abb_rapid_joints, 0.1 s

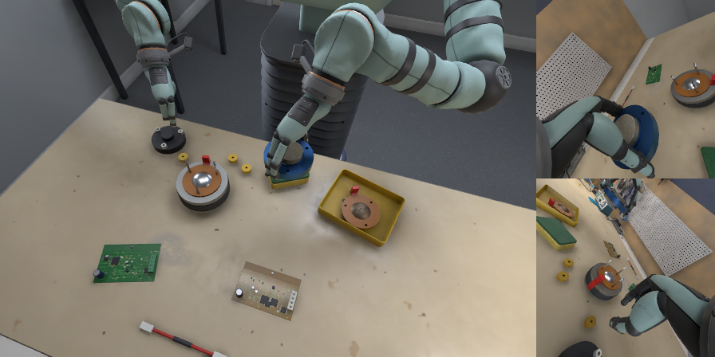R joints 29 77 -39 125 61 -49 43, 449 -252 877, 12 4 -99, 85 52 12, 13, tips 13 21 105, 13 58 105, 5 36 61. L joints 60 31 -41 106 71 -107 77, 528 40 954, 1 0 -100, -94 35 -1, 81, tips 12 9 104, 18 -89 104, 3 -87 106. Torso joints 242. Base. Camera 851 103 1353, -54 -17 -82, -32 95 2
T_ROB_R: MoveAbsJ [28.9,77.1,-38.6,124.9,61.0,-49.1,42.9], vmax, fine, tool0;
T_ROB_R: g_MoveTo 13.5;
T_ROB_R: Set_thumb [13.0,21.1,104.5];
T_ROB_R: Set_index [12.8,58.3,105.3];
T_ROB_R: Set_middle [5.4,36.1,60.5];
T_ROB_L: MoveAbsJ [60.0,30.9,-40.9,105.6,70.6,-106.8,76.7], vmax, fine, tool0;
T_ROB_L: g_MoveTo 80.6;
T_ROB_L: Set_thumb [12.4,9.1,103.7];
T_ROB_L: Set_index [17.7,-89.2,104.1];
T_ROB_L: Set_middle [3.3,-86.8,105.8];
Set_torso [242.0];
Set_base [0.0,0.0,0.0];

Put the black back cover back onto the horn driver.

T_ROB_R: MoveAbsJ [29.8,86.8,-43.7,120.2,81.2,-35.9,13.9], vmax, fine, tool0;
T_ROB_R: g_MoveTo 13.8;
T_ROB_R: Set_thumb [13.0,21.0,104.5];
T_ROB_R: Set_index [12.7,58.2,105.2];
T_ROB_R: Set_middle [5.3,36.9,62.0];
T_ROB_L: MoveAbsJ [62.0,24.8,-44.1,100.3,65.9,-105.1,77.8], vmax, fine, tool0;
T_ROB_L: g_MoveTo 69.1;
T_ROB_L: Set_thumb [13.2,-24.3,106.6];
T_ROB_L: Set_index [17.3,-67.1,108.1];
T_ROB_L: Set_middle [3.9,-73.5,106.4];
Set_base [0.1,0.1,0.0];
